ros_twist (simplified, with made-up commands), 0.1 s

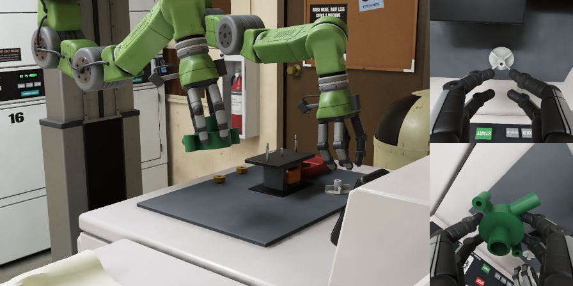R 565 -216 157, 29 -1 -96, -72 65 -23, 53, tips 18 -33 146, 18 35 146, -18 34 146, -18 -34 146. L 698 42 75, 20 0 -98, -2 100 0, 20, tips 18 18 146, 18 -18 146, -18 -18 146, -18 18 146. Base. Camera 1282 -985 378, -66 72 -22, 74 68 -2

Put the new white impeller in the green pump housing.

right_twist: {linear: {x: 0.000, y: 0.000, z: 0.000}, angular: {x: 0.00, y: 0.00, z: 0.00}}
right_gripper: {position: 0.038}
right_thumb: {thumb_x: 0.000, thumb_y: 0.000, thumb_z: 0.000}
right_index: {index_x: 0.000, index_y: 0.000, index_z: 0.000}
right_middle: {middle_x: 0.000, middle_y: 0.000, middle_z: 0.000}
right_ring: {ring_x: 0.000, ring_y: 0.000, ring_z: 0.000}
left_twist: {linear: {x: 0.001, y: -0.001, z: -0.006}, angular: {x: 0.00, y: 0.00, z: 0.00}}
left_gripper: {position: 0.021}
left_thumb: {thumb_x: 0.000, thumb_y: 0.000, thumb_z: 0.000}
left_index: {index_x: 0.000, index_y: 0.000, index_z: 0.000}
left_middle: {middle_x: 0.000, middle_y: 0.000, middle_z: 0.000}
left_ring: {ring_x: 0.000, ring_y: 0.000, ring_z: 0.000}
cmd_vel: {linear: {x: 0.000, y: 0.000}, angular: {z: 0.00}}
